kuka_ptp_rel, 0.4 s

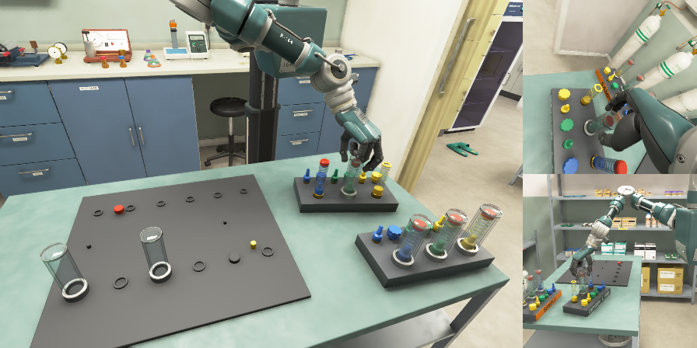R joints 117 40 -131 114 64 -38 63, 541 -70 144, 0 0 -100, 90 43 0, 42, tips 15 18 124, 23 76 125, 6 75 125, -10 41 66, -22 40 59. Torso joints 734. Base. Camera 952 -562 501, -72 39 -57, 45 89 4

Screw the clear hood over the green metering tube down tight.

PTP_REL {A1 -2.34, A2 2.93, A3 1.64, A4 -5.91, A5 29.16, A6 8.01, A7 -48.72}
GRIP(42.3)
